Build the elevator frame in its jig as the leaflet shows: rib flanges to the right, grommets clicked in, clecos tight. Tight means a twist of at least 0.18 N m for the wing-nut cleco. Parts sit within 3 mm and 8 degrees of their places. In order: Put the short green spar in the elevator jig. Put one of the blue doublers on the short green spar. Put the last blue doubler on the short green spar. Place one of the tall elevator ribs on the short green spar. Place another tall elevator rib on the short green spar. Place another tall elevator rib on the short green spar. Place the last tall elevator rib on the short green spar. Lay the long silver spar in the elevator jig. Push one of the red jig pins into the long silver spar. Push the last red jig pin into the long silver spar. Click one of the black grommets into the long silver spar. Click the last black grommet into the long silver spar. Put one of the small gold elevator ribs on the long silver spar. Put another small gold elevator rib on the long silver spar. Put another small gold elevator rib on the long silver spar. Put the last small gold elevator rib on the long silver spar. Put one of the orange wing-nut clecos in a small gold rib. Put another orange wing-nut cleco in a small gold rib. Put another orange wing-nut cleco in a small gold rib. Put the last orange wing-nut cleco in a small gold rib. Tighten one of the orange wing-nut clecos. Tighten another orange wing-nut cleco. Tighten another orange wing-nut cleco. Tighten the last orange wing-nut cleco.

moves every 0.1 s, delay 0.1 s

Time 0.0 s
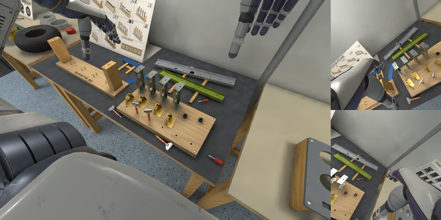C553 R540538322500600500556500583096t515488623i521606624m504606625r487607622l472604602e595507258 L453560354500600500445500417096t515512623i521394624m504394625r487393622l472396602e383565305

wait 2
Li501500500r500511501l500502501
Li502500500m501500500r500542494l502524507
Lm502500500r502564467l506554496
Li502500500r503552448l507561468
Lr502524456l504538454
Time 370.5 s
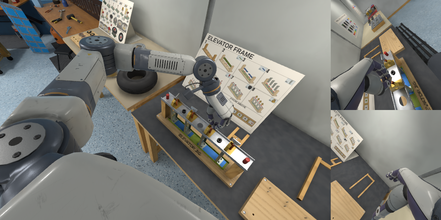C553 R646538235500600500556500583096t515488623i521606624m504606625r487607622l472604602e624549158 L547621325500600500432500573000t517458623i524442625m507446623r490459557l479460552e451564349

L501500499500559501500t500497499i499501499m500501499r501500500l500501500
L501500499500553501500t501501500i500498500m501499500l500501501
L501500500500531501500t500503500i499496500m501496500
Lt499508500i500493500m501493500r500500501
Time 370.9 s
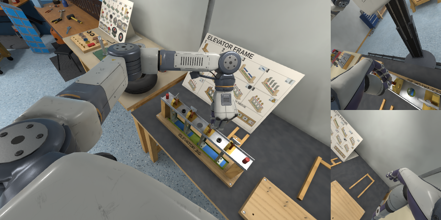C553 R646538235500600500556500583096t515488623i521606624m504606625r487607622l472604602e623549159 L547620324501600499502501600002t518460623i523440625m507445623r491459557l478460552e469569347

L498500501501502500500t498511500i500492500m500492501r499500503l501501502
Lt498511501i501495501m499493502r499501503l501501505
Lt499506501i501500501r499501506
L501500500
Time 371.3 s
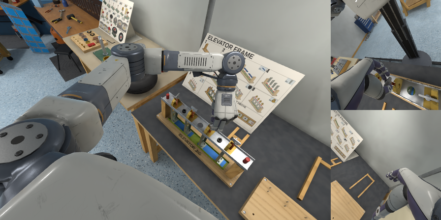C553 R646538235500600500556500583096t515488623i521606624m504606625r487607622l472604602e624549159 L547620325501600499507501600022t516471624i523432625m507436624r490460560l479461556e473569347

L501500500500499501500r500500504l500500503
L501495499501483501500m500499500l500500502e486495503
L501488500501461501500r500500502e466492506
L499488500501447500500e453492506
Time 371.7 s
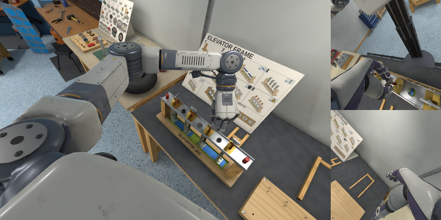C553 R646539235500600500556500583096t515488623i521606624m504606625r487607622l472604602e623549159 L547619324499600501489499599022t515472624i524434626m506435625r490460565l479461559e470568348

L498494500500444500500e451494503
L499498500499446499500e456490501
L501500500499451499500
L501500499500455499500
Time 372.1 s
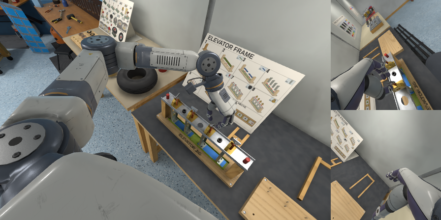C553 R646538235500600500556500583096t515488623i521606624m504606625r487607622l472604602e624549159 L548616325499600500422499562022t515472624i524435626m506435625r490460566l479461559e453564349

L501500499500458499500
L500500499500459500500e490500499
L499500500500459500500
L500500500500458500500
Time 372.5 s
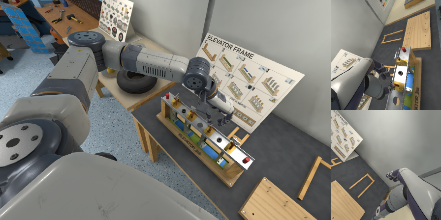C553 R646538235500600500556500583096t515488623i521606624m504606625r487607622l472604602e624549159 L548617324499600499400499505022t515472624i524435626m506435625r490460566l479461559e445561349

L501500500500457500500
L501500500501452500500
L501500500501446500500
L501500500501444500500e552512498
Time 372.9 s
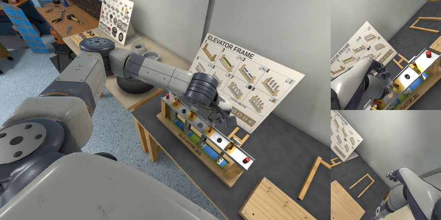C553 R646538235500600500556500583096t515488623i521606624m504606625r487607622l472604602e624549159 L548617324500600499418499442022t515472624i524435626m506435625r490460566l479461559e451565349

L501501499501443501500t500498500i500503499m500502500e559508495
L501506499501443502500t500496500i500506499m500504500e563494492
L500512499501444502500t500496500i500505500m500504500e559484490
L500510501t499496500i500501500m500504500e533486494
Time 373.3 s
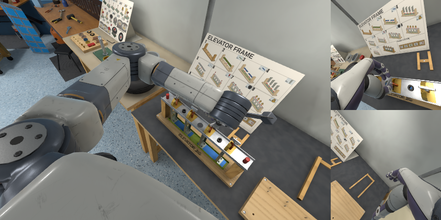C553 R646538235500600500556500583096t515488623i521606624m504606625r487607622l472604602e624549159 L548618324501600499488499401017t516470624i524438625m506437625r490460566l479461559e473568347

L499505500501501501500t499496500i500497500m500504500e502491501
L498502501500528501500t500496500m500504500e479487507
L498500501500545501500t500496500m500504500
L498500500499552500500t500499500i500501500m500501500e451482510
